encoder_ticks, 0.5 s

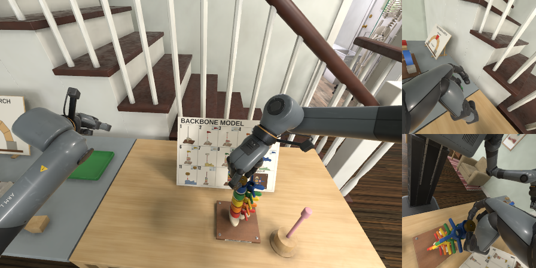R joints 96 70 -107 102 -35 63 83, 441 -97 1002, 0 1 -100, -54 84 0, 12, tips 13 26 108, 26 66 109, 6 44 65, -13 42 57. L joints 5 53 0 130 22 -79 115, 582 354 1084, 66 -39 -64, -42 -90 11, 26, tips 17 -17 108, 27 -76 110, 6 -44 75, -13 -41 66. Torso joints 658. Base. Head 3 39. Camera 135 4 1423, 77 4 -63, 5 -100 0
3142,2849,828,3208,1653,2767,2987,12,13,26,108,26,66,109,6,44,65,-13,42,57,2103,2646,2053,3526,2295,1145,3353,26,17,-17,108,27,-76,110,6,-44,75,-13,-41,66,658,0,0,2048,2081,2494

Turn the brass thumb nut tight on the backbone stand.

3143,2848,828,3206,1653,2767,2989,20,17,21,107,26,72,108,6,44,75,-13,41,66,2103,2646,2054,3526,2295,1145,3352,27,17,-17,108,27,-76,110,6,-44,75,-13,-41,66,658,0,0,2048,2081,2494
